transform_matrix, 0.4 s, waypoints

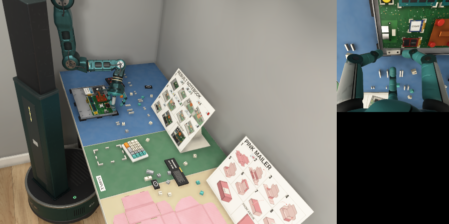R 233 -219 45, 0 0 -100, 85 53 0, 51, tips 0 -35 153, 29 17 152, -29 17 152. Base. Camera -791 -1236 1139, 67 42 -61, 61 -78 14
matrix: -0.528 0.849 -0.003 0.233 0.849 0.528 0.002 -0.219 0.003 -0.001 -1.000 0.045; gripper: 0.051; thumb: 0.000 -0.035 0.153; index: 0.029 0.017 0.152; middle: -0.029 0.017 0.152
base: 0.000 0.000 0.000

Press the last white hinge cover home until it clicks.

matrix: -0.528 0.849 -0.003 0.231 0.849 0.528 0.002 -0.217 0.003 -0.001 -1.000 0.044; gripper: 0.029; thumb: 0.000 -0.020 0.153; index: 0.019 0.010 0.152; middle: -0.019 0.010 0.152
